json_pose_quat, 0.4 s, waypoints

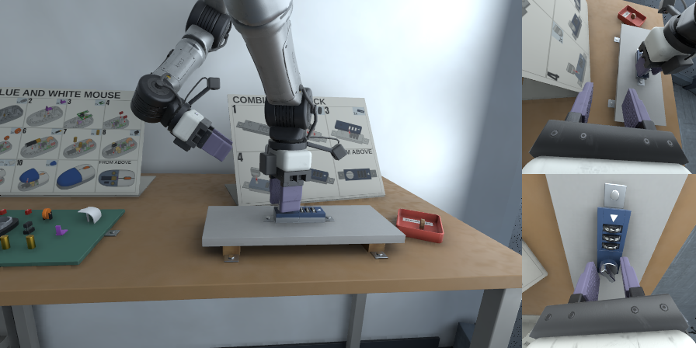R 198 62 75, 0 0 -100, 84 -54 0, 35. L 35 66 154, 62 54 -57, 66 -76 0, 48. Base. Camera 480 -409 275, -56 78 -26, 81 59 3
{"right": {"position": [0.198, 0.062, 0.075], "rotation": [0.001, -0.879, -0.477, -0.001], "gripper": 0.035}, "left": {"position": [0.035, 0.066, 0.154], "rotation": [0.162, -0.831, -0.310, -0.432], "gripper": 0.048}, "base": [0.000, 0.000, 0.000]}

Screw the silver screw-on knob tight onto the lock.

{"right": {"rotation": [0.000, -0.788, -0.615, -0.001]}, "left": {"position": [0.035, 0.066, 0.153], "rotation": [0.162, -0.832, -0.310, -0.431]}}
